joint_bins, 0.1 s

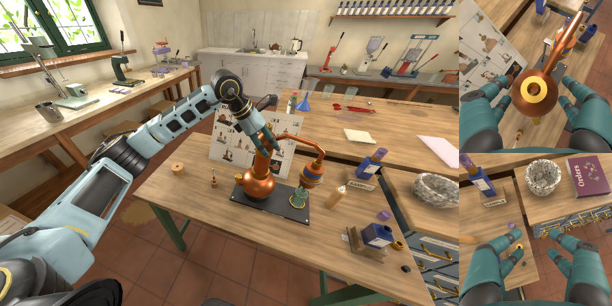R joints 73 106 -69 113 -101 62 -59, 449 -539 228, 54 -19 -82, -34 -94 0, 39, tips 19 -28 131, 19 28 131, -19 28 131, -19 -28 131. L joints 78 29 -56 91 -97 82 -96, 551 18 289, 26 -52 -81, -90 -44 -1, 80, tips 19 48 131, 19 -49 131, -19 -49 131, -19 47 131. Torso joints 680. Base. Head 16 41. Camera 134 21 588, 72 21 -66, 27 -96 0

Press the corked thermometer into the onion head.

128 128 128 128 128 128 128 90 128 128 128 128 128 128 128 128 128 128 128 128 128 128 128 128 128 128 128 178 128 128 128 128 128 128 128 128 128 128 128 128 128 128 128 128 128 128
